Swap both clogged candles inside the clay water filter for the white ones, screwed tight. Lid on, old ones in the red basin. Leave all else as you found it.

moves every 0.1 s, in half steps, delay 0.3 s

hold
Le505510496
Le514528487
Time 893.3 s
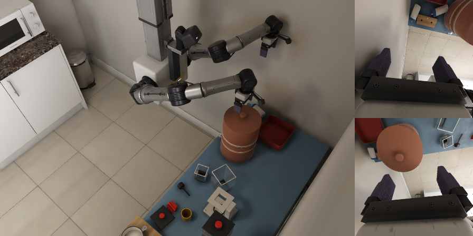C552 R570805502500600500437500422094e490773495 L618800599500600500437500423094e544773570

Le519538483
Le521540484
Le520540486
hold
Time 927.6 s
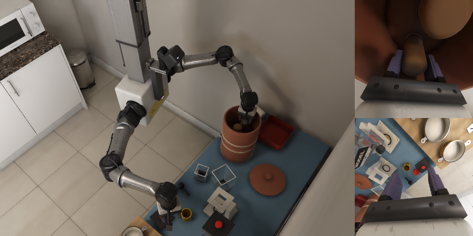C552 R478834369503599487403500477058e411811419 L585867526500600500411500546049e558809603

hold
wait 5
L500500500500500500500
hold
L503500501500508500500
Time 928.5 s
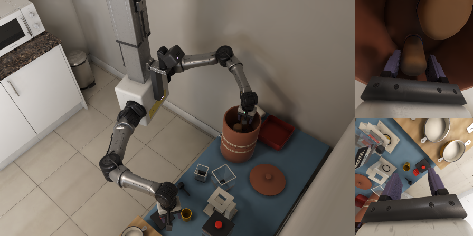C552 R478834369503599486403500477058e411811419 L584867526500600500412500547059e558809603

L500500500500550500500
L500500500500594500500e503506501
L500500500500614500500
L500500500500616500500
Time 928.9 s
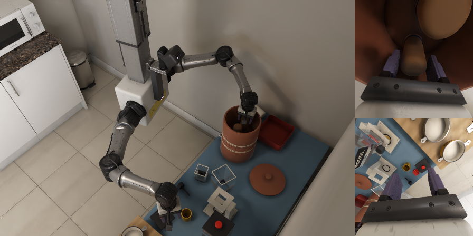C552 R478834369503599486403500477058e411811419 L584867526500600500415500553059e558810603

L500500500500616500500
L500500500500618500500
L500502500500618500500
L500500500500616500500
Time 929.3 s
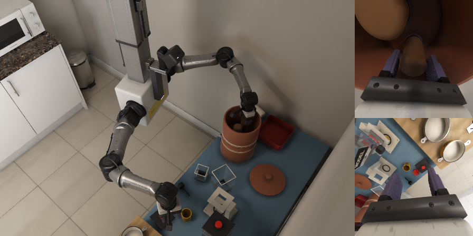C552 R478834369503599486403500477058e411811419 L584867526500600500483500599059e559812603

L500500500500616500500
L500500500500618500500e501506502
L500500500500618500500
L500500500500616500500
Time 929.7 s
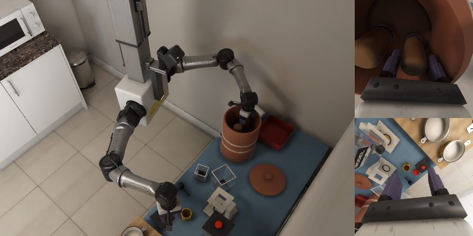C552 R478834369503599486403500477058e411811419 L584867526500600500566500575059e560816604

L500500500500616500500
L500500500500618500500
L500500500500618500500
L500500500500616500500e501504502
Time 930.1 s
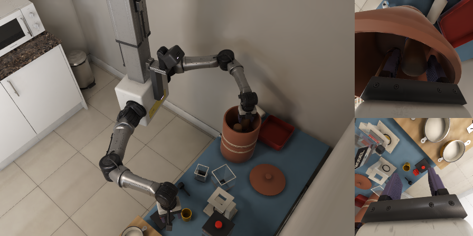C552 R478834369503599487403500477058e411811419 L584867526500600500600500496059e561818604

L500502500500616500500
L500500500500616500500
L500500500500618500500
L500500500500618500500
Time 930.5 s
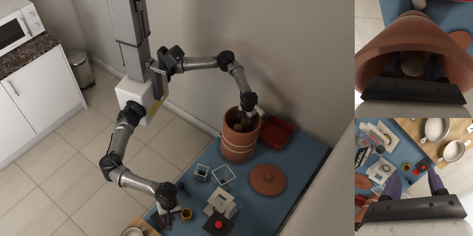C552 R478834369503599486403500477058e411811419 L584867526500600500560500420059e561820605

L500500500500618500500
L500500500502608499460
L500500500500568500460
L500500500500524500460
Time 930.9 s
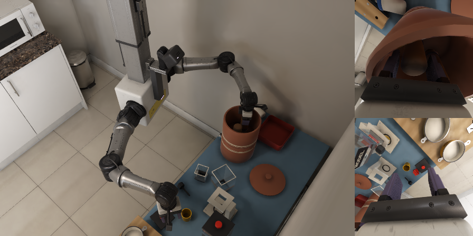C552 R478834369503599486403500477058e411811419 L584867526500600500475500403059e562823605

hold
L500500500500500500460
L500500500500500500490
L500500500500490500490
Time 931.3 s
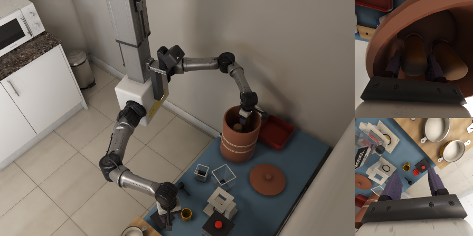C552 R478834369503599487403500477058e411811419 L584867526500600500438500421049e562824605

L500500500500450500490e499490498
L500500500500406500500
L500500500500388500500
L500500500500384500500
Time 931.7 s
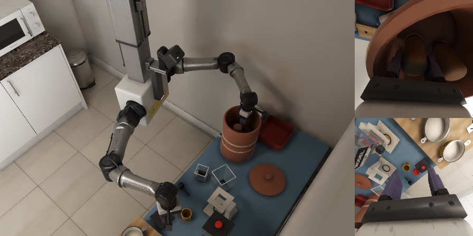C552 R478834369503599486403500477058e411811419 L584867526500600500445500417048e562824605

L500500500500382500500e497488499
L500500500500382500500
L501500502500384500500
L501500502500384500500
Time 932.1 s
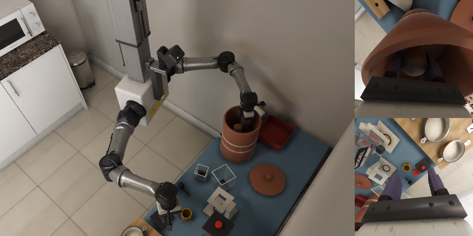C552 R478834369503599486403500477058e411811419 L584867526500600500525500403048e562822605

L501500502500382500500
L501500502500382500500e496484502
L499500503500382500500
L499500503500382500500
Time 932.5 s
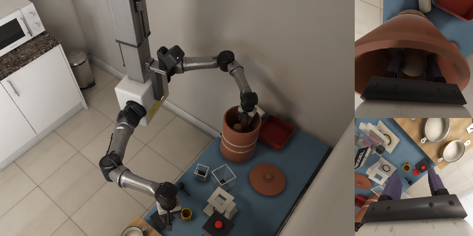C552 R478834369503599486403500477058e411811419 L584867526500600500591500458048e561820604

L499500503500384500500
L498500501500384500500
L498500501500382500500
L498500501500382500500e496482500
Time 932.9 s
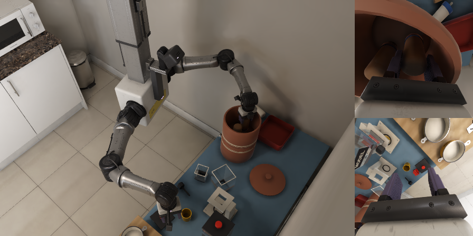C552 R478834369503599486403500477058e411811419 L585867526500600500589500545048e561817604

L498500501500384500500
L498500501500384500500
L498500501500382500500
L497500499500382500500
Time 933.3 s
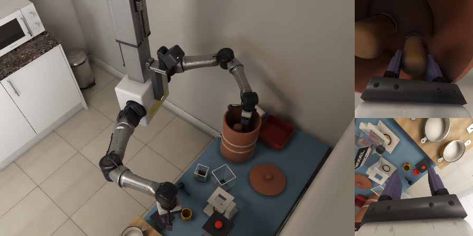C552 R478834369503599486403500477058e411811419 L585867526500600500522500598048e560815604

L497500499500384500500
L497500499500392500500e493478495
L497500499500432500500
L497500499500476500500
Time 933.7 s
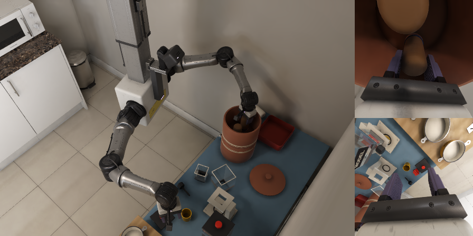C552 R478834369503599487403500477058e411811419 L585867526500600500447500585048e559812603

hold
hold
L497500499500502500510
hold
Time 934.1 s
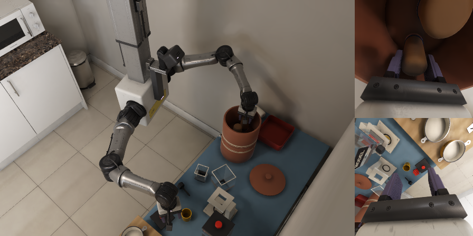C552 R478834369503599487403500477058e411811419 L585867526500600500411500546048e558809603

hold
hold
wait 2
L503500501500508500500
L502500499500548500500
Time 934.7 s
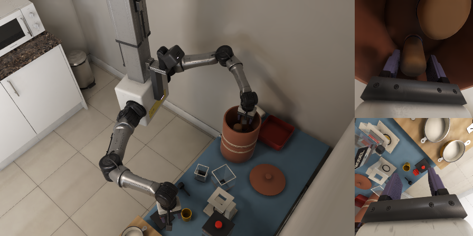C552 R478834369503599486403500477058e411811419 L584867526500600500412500547058e558809603

L500500500500592500500
L500500500500614500500
L500500500500618500500
L500500500500618500500
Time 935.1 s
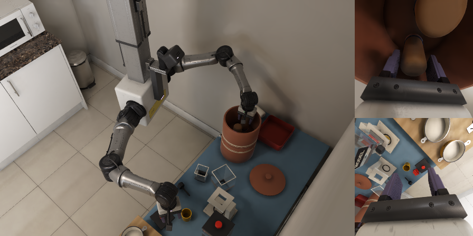C552 R478834369503599486403500477058e411811419 L584867526500600500420500560058e558810603

L500500500500616500500
L500500500499616498500
L500500500499618498500e502506504
L500500500500618500500
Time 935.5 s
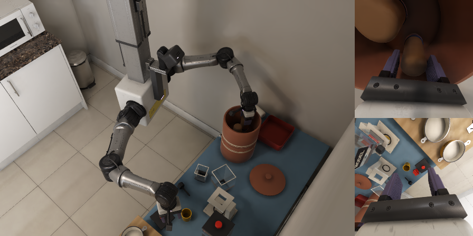C552 R478834369503599486403500477058e411811419 L584867526499600500495500600058e560814603

L500500500500616500500
L500500500500616500500
L500500500500618500500
L500502500500618500500
